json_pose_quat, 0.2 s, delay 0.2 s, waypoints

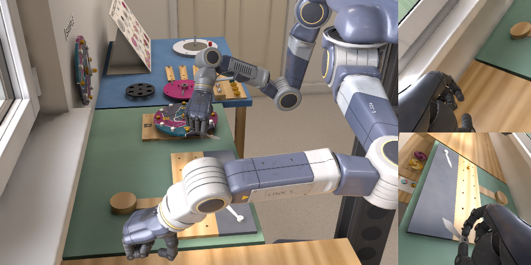R 403 -60 49, 1 0 -100, 21 98 0, 3, tips 18 34 106, 21 58 108, 6 45 63, -10 42 56, -22 42 51. L 476 514 142, 0 0 -100, -95 30 0, 12, tips 17 -28 106, 17 -66 108, 6 -43 74, -10 -40 66, -21 -39 59. Base. Camera 358 1080 760, 4 -85 -52, -100 -5 -1
{"right": {"position": [0.403, -0.060, 0.049], "rotation": [0.003, 0.105, 0.994, 0.001], "gripper": 0.003, "thumb": [0.018, 0.034, 0.106], "index": [0.021, 0.058, 0.108], "middle": [0.006, 0.045, 0.063], "ring": [-0.010, 0.042, 0.056], "little": [-0.022, 0.042, 0.051]}, "left": {"position": [0.476, 0.514, 0.142], "rotation": [0.003, 0.590, -0.807, 0.000], "gripper": 0.012, "thumb": [0.017, -0.028, 0.106], "index": [0.017, -0.066, 0.108], "middle": [0.006, -0.043, 0.074], "ring": [-0.010, -0.040, 0.066], "little": [-0.021, -0.039, 0.059]}, "base": [0.000, 0.000, 0.000]}

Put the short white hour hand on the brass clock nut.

{"right": {"position": [0.410, -0.080, 0.054], "rotation": [0.002, 0.255, 0.967, 0.000], "gripper": 0.000, "thumb": [0.019, 0.044, 0.101], "index": [0.021, 0.048, 0.102]}, "left": {"position": [0.477, 0.514, 0.141], "rotation": [0.002, 0.585, -0.811, -0.001], "index": [0.017, -0.066, 0.107], "ring": [-0.010, -0.041, 0.065], "little": [-0.021, -0.039, 0.058]}}
